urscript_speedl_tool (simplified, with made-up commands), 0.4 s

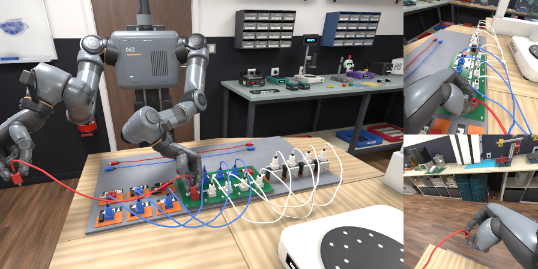R -389 262 404, 38 72 -58, -92 25 -29, 0, tips 13 35 123, 24 57 125, 6 45 64, -14 43 56. L -25 392 527, 22 77 -60, -73 -28 -63, 0, tips 8 -36 123, 24 -53 124, 6 -45 63, -14 -43 56. Base. Camera 444, 0 41 91, 100 1 0

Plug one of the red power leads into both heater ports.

right: speedl(in_tool([0.000, 0.000, 0.000, 0.00, 0.00, 0.00]), a=5)
right: rq_move(255)
right: set_thumb([0.000, 0.000, 0.000])
right: set_index([0.000, 0.000, 0.000])
right: set_middle([0.000, 0.000, 0.000])
right: set_ring([0.000, 0.000, 0.000])
left: speedl(in_tool([0.005, 0.004, -0.010, 0.00, 0.00, 0.00]), a=5)
left: rq_move(255)
left: set_thumb([0.000, 0.000, 0.000])
left: set_index([0.000, 0.000, 0.000])
left: set_middle([0.000, 0.000, 0.000])
left: set_ring([0.000, 0.000, 0.000])
set_base([0.000, 0.000, 0.000])
